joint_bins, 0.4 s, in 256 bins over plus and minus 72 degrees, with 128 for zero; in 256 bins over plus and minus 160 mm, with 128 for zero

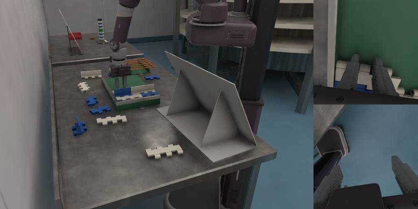R joints 70 16 11 110 0 42 -70, 185 -525 376, 0 0 -100, 0 -100 0, 94. L joints -19 65 33 62 1 20 143, 460 51 45, 0 0 -100, -82 -57 0, 27. Torso joints 917. Base. Camera 41 1126 520, 19 -88 -44, -98 -22 0

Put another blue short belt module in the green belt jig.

128 128 128 128 128 128 128 255 128 122 129 132 128 129 128 73 128 128 128 128
